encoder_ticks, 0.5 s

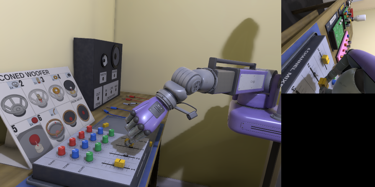R joints -66 92 103 -15 -44 -38, 394 646 90, 65 1 -76, -9 99 -6, 0, tips 15 38 121, 16 61 122, 7 33 70, -8 29 64, -17 31 57. Torso joints 561. Camera 172 1071 332, 42 -88 -22, -89 -44 7
1295,3096,103,1876,1546,1617,0,15,38,121,16,61,122,7,33,70,-8,29,64,-17,31,57,561

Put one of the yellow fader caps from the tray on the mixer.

1309,3085,112,1995,1581,1470,0,18,56,114,19,42,116,7,32,70,-9,29,63,-17,31,58,561
